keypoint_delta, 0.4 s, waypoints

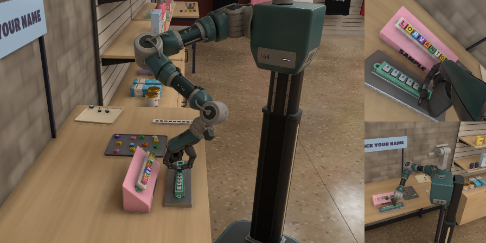R 1 638 1051, 0 100 0, -100 0 2, 3, tips 18 33 107, 19 58 108, 7 45 63, -11 43 56, -22 42 51. Base. Camera 678, 1 41 91, 100 -2 0

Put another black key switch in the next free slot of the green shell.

R504501504490501492499500491t500506497i501493496m500500500r500500500l501499501 B500500500
